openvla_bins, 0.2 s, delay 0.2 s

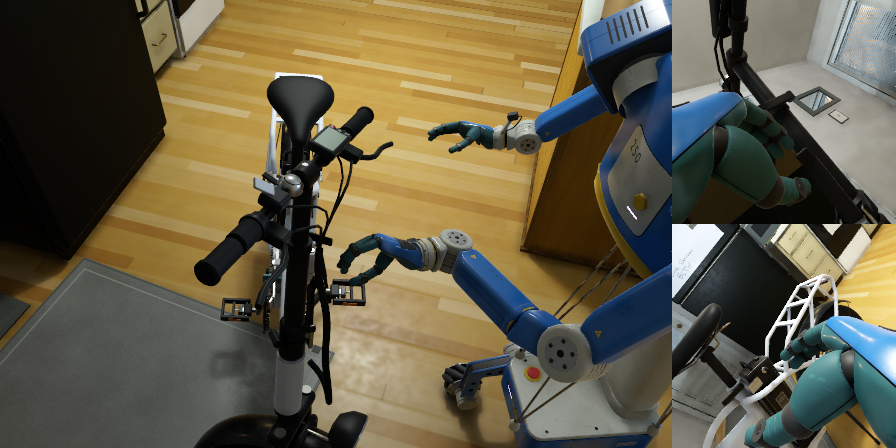R 284 -218 1698, -88 39 -27, -45 -51 73, 80, tips 15 -1 125, 21 94 126, 4 94 125. L 27 94 1242, -82 57 -3, 42 63 65, 35, tips 15 -22 125, 21 -72 125, 4 -72 125. Base. Camera 1905, -1 -67 -74

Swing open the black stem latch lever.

128 128 128 128 128 128 214 128 128 128 128 128 128 128 128 128 114 126 119 128 128 128 94 128 128 128 128 128 128 128 128 128 128 128 128
